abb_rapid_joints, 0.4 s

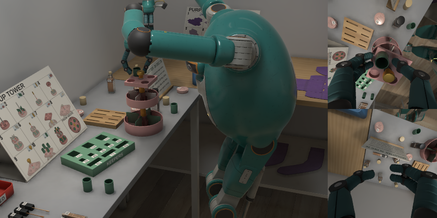R joints 96 100 -59 121 116 -100 -39, 342 -335 307, -1 0 -100, 5 100 0, 30, tips 0 -24 130, 12 23 131, -12 23 131. L joints 108 37 -69 101 -79 93 -93, 394 -20 242, 1 -2 -100, -100 4 -1, 41, tips 0 30 145, 12 -28 147, -12 -28 146. Torso joints 469. Base. Camera 293 1791 914, 0 -91 -42, -100 2 -4
T_ROB_R: MoveAbsJ [95.9,100.1,-59.4,121.5,115.5,-99.8,-39.4], vmax, fine, tool0;
T_ROB_R: g_MoveTo 29.7;
T_ROB_R: Set_thumb [0.0,-24.1,129.6];
T_ROB_R: Set_index [11.5,22.7,131.1];
T_ROB_R: Set_middle [-11.5,22.7,130.6];
T_ROB_L: MoveAbsJ [108.2,36.5,-69.3,101.3,-78.8,93.1,-93.3], vmax, fine, tool0;
T_ROB_L: g_MoveTo 41.0;
T_ROB_L: Set_thumb [0.0,29.9,145.2];
T_ROB_L: Set_index [11.5,-28.5,147.0];
T_ROB_L: Set_middle [-11.5,-27.8,146.4];
Set_torso [468.6];
Set_base [0.0,0.0,0.0];

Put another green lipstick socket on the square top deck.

T_ROB_R: MoveAbsJ [95.9,100.1,-59.5,121.5,115.5,-99.8,-39.4], vmax, fine, tool0;
T_ROB_R: g_MoveTo 29.3;
T_ROB_R: Set_thumb [0.0,-24.0,129.9];
T_ROB_R: Set_index [11.5,22.3,131.5];
T_ROB_R: Set_middle [-11.5,22.5,130.7];
T_ROB_L: MoveAbsJ [110.3,36.6,-67.7,99.8,-76.5,95.1,-93.8], vmax, fine, tool0;
T_ROB_L: g_MoveTo 42.8;
T_ROB_L: Set_thumb [0.0,30.1,145.1];
T_ROB_L: Set_index [11.5,-29.5,146.9];
T_ROB_L: Set_middle [-11.5,-29.0,146.4];
Set_base [0.1,0.1,0.0];
